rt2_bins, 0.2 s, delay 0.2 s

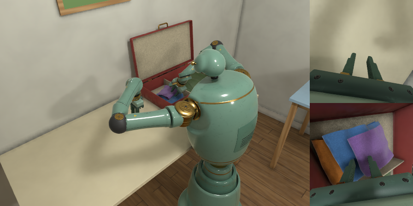R 519 -127 94, 50 -1 -87, 87 0 50, 34. L 415 306 190, 10 1 -99, 99 -2 10, 30. Base. Camera -517 918 1037, 63 -52 -57, -66 -75 -4

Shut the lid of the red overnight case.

0 125 127 140 127 128 128 177 128 128 128 128 128 128 185 128 128 128
